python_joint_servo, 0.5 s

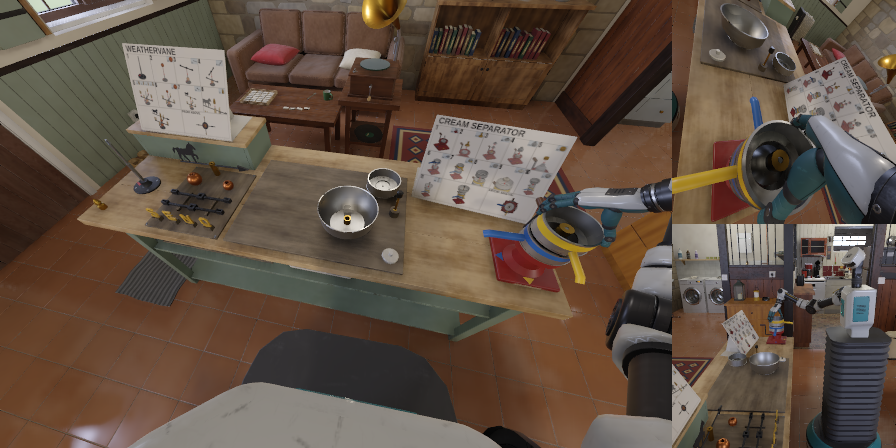R joints 51 44 59 62 -100 -62, 518 -519 201, -5 -4 -100, 66 74 -7, 96, tips 15 -23 117, 20 116 117, 4 116 121, -12 111 120, -28 108 100. Torso joints 345. Base. Camera 85 6 677, 59 11 -80, 17 -99 -1
arm.servo_j([0.885, 0.772, 1.025, 1.080, -1.746, -1.082])
arm.gripper.move(0.096)
arm.move_thumb(0.015, -0.023, 0.117)
arm.move_index(0.020, 0.116, 0.117)
arm.move_middle(0.004, 0.116, 0.121)
arm.move_ring(-0.012, 0.111, 0.120)
arm.move_little(-0.028, 0.108, 0.100)
torso.move(0.345)
base.move(0.000, 0.000, 0.000)

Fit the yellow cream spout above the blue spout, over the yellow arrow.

arm.servo_j([0.887, 0.774, 1.026, 1.081, -1.751, -1.081])
arm.move_thumb(0.011, -0.007, 0.122)
arm.move_index(0.019, 0.106, 0.121)
arm.move_middle(0.005, 0.103, 0.123)
arm.move_ring(-0.011, 0.105, 0.122)
